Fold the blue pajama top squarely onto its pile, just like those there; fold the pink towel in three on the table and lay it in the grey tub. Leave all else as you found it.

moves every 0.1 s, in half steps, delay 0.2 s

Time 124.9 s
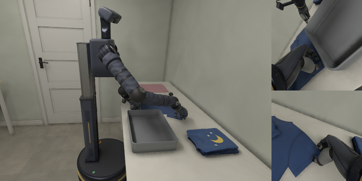C520 R593643500496593537599500512016t515525624i515568625m506543574r490540566l479539559e507573437 L506642510500599517400500502003t515466623i516439624m507456569r490460561l479460554e483598583

L502502501t500502501m500500502r500500502l500500502
Ri499502500 L502502501m500500503l500501502
L500502500r500500502l500501502
R500508500 Lm500500502r500500502
Lm500500502l501500502
hold
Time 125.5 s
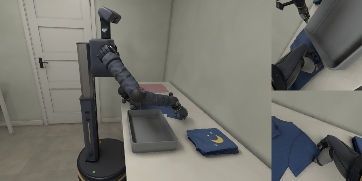C520 R593643500496593537599500512016t515525624i515568625m506543574r490540566l479539559e507573437 L506643510500599517400500502005t515467624i516438625m507457572r490460564l479461558e483598583

Rt499503500i500498500 Lt500499500i500501500r500500501
Rt500504500i500496500 L503504500t501490497i501510497m500500499r499500500l500500499
Rt500505500 L506504499t502479492i503520492m500500497r500500497l500500498
R498506499i500496500 L507502500t503473488i505525488
Rt499504500i500496500 L507500500i504518491m500500497r500500497l501499498
Rt499504500i500496500 L507502500t503481491m500500497r500500497l501499498
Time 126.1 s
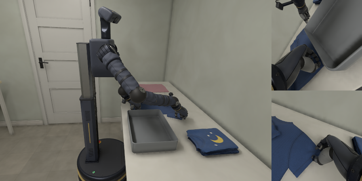C520 R593643501496593537599500512011t516529624i515565625m506543574r490540566l479539559e507573437 L507643510500599517400500502000t516457621i517448622m507456570r490460562l479461557e483598583

Rt499504500i500496500 L507504500t503481491i504518491m500500497l501499498
Rt499504500i500496500 Lt503480491i504519491m500500497r500499497l500500498
Rt499504500i500496500 L506502502m500500497l500500498
R500508500t499504500i501496500 L507504500i504520490m500500497r500499498l500500498
